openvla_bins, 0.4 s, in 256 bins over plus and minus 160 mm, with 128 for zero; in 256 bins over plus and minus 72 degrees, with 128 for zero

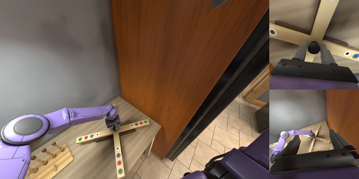R 171 -208 190, -61 16 78, 72 -31 62, 94. L -151 298 692, 1 78 63, -92 25 -31, 45. Base. Camera 1565, 0 -78 -63

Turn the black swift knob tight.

128 128 128 128 128 128 255 128 128 128 128 64 76 123 128 128 128
